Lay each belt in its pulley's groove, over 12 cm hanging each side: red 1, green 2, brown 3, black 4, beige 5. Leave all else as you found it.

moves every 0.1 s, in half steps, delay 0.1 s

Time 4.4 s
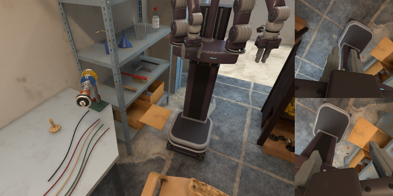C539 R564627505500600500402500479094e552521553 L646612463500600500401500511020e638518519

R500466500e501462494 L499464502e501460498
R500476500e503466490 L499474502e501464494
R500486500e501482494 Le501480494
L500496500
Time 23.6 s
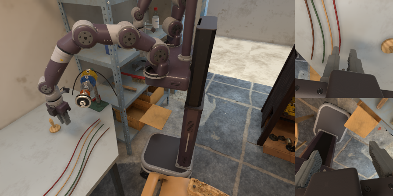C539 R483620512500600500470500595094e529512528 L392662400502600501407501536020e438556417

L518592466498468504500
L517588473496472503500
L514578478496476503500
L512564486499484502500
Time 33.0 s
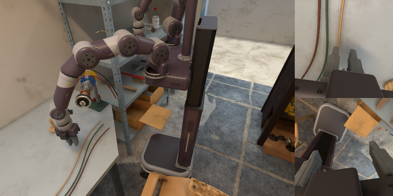C539 R483620512500600500470500595094e529512528 L401684385501600500400501508020e439572405

L516542495499494502500
L507524499
L504506502
hold
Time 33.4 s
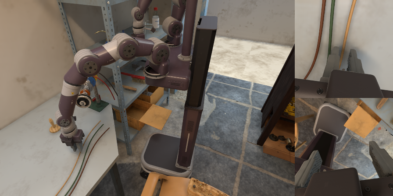C539 R483620512500600500470500595094e529512528 L404692384500600500400500504020e439579403

hold
hold
hold
L502510501499496502500
L502522501499492502500
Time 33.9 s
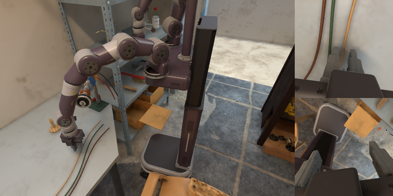C539 R483620512500600500470500595094e529512528 L404692384500600500400500504020e439579403

L502524501500494500500
L504522502
L502516501
L502510501
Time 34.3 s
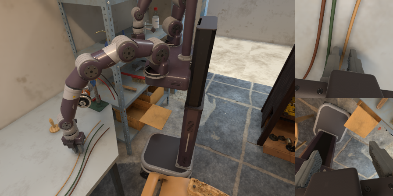C539 R483620512500600500470500595094e529512528 L404698384500600500400500500020e439584403

L502506501
L502504501
hold
L502498501
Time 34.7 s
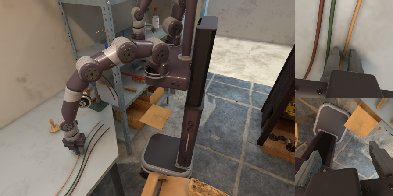C539 R483620512500600500470500595094e529512528 L404700384500600500400500500020e439586403

L502498501500500500480
hold
hold
hold
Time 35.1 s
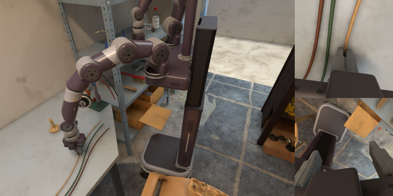C539 R483620512500600500470500595094e529512528 L404700384500600500400500500005e439587403

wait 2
L502476501
L501450498
L501428494
L500412487501500498500
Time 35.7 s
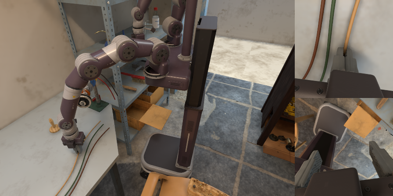C539 R483620512500600500470500595094e529512528 L403695384500600500400500500005e439582403

L500400478503500495500
L501396469504502493500
L502396462501506494500
L507396465501510494500
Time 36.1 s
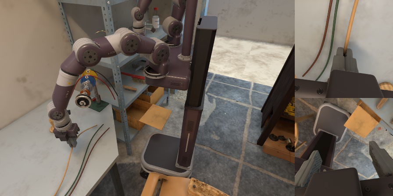C539 R483620512500600500470500595094e529512528 L403675379502600501400502501005e442566402

L514394473503518495500
L521392486502524496500
L527394500500530500500
L530396511499534502500
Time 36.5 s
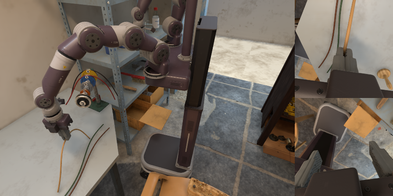C539 R483620512500600500470500595094e529512528 L406652373504600501401504513005e448551402

L532400521499536502500
L533406528500538500500
L532412535502538501500
L527418539502538501500
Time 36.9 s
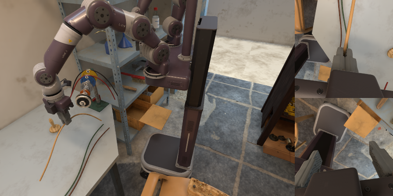C539 R483620512500600500470500595094e529512528 L412631377502600499408502540005e458534408

L523426546502538501500
L521434556502538501500
L515446566501538498500
L509458574501538498500
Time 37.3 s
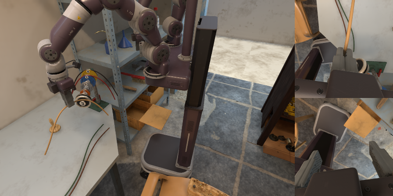C539 R483620512500600500470500595094e529512528 L417615387499600499423500564005e468522417

L502472582503536499500
L498484591503536499500
L497494597503538499500
L497500600503538499500
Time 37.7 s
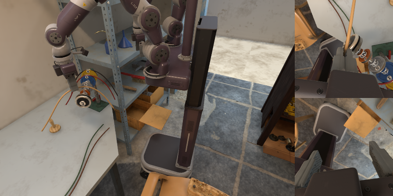C539 R483620512500600500470500595094e529512528 L418609404500600499444501583005e472516426

L495508601503538499500
L492518602502538501500
L494530594502534501500
L495538579502528501500
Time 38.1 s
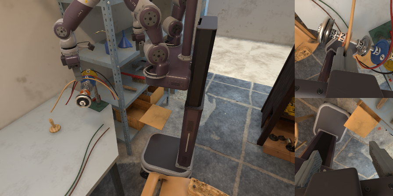C539 R483620513500600500470500595094e529512528 L416611425500600500470501595005e472516435

L497542557502520501500
L498540538502512501500
L501534521503508499500
L502524510
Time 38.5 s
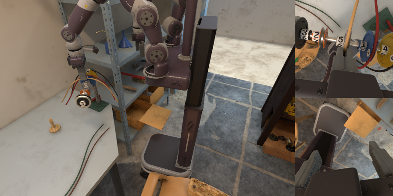C539 R483620513500600500470500595094e529512528 L415620438500600500485500599005e468519439

L503512504
hold
hold
hold
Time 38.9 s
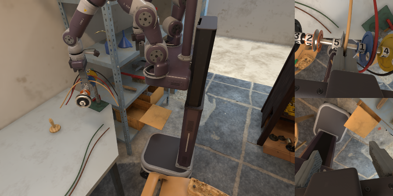C539 R483620513500600500470500595094e529512528 L415623439500600501487499599005e466520440

hold
hold
hold
L502498501499500502510
